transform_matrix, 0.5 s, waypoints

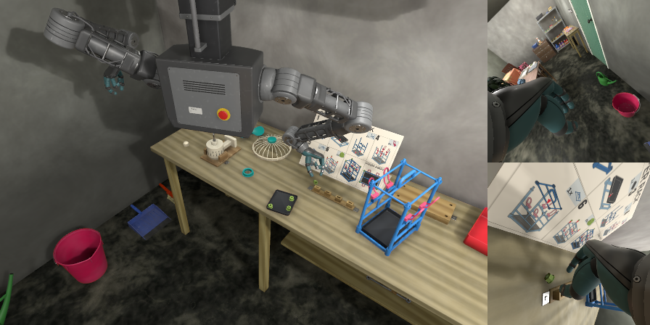R 228 -388 62, -51 -25 -82, 44 -90 0, 17, tips 15 25 124, 15 69 125, 6 44 74, -10 40 66. L 113 522 453, -1 1 -100, 95 -30 -1, 26, tips 15 -26 124, 24 -68 126, 6 -67 125, -10 -40 66. Base. Camera -968 -420 1078, 74 25 -63, 29 -96 -3
right matrix: 0.736 0.445 -0.510 0.228 0.366 -0.896 -0.253 -0.388 -0.569 -0.001 -0.822 0.062; gripper: 0.017; thumb: 0.015 0.025 0.124; index: 0.015 0.069 0.125; middle: 0.006 0.044 0.074; ring: -0.010 0.040 0.066
left matrix: 0.299 0.954 -0.006 0.113 0.954 -0.299 0.010 0.522 0.008 -0.008 -1.000 0.453; gripper: 0.026; thumb: 0.015 -0.026 0.124; index: 0.024 -0.068 0.126; middle: 0.006 -0.067 0.125; ring: -0.010 -0.040 0.066
base: 0.000 0.000 0.000

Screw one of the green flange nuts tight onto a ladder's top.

right matrix: 0.693 0.519 -0.500 0.229 0.419 -0.855 -0.305 -0.387 -0.586 0.002 -0.810 0.015; gripper: 0.018; thumb: 0.015 0.024 0.124
left matrix: 0.299 0.954 -0.006 0.113 0.954 -0.299 0.010 0.523 0.008 -0.008 -1.000 0.453; gripper: 0.027; thumb: 0.015 -0.025 0.124; middle: 0.006 -0.068 0.125; ring: -0.010 -0.041 0.065
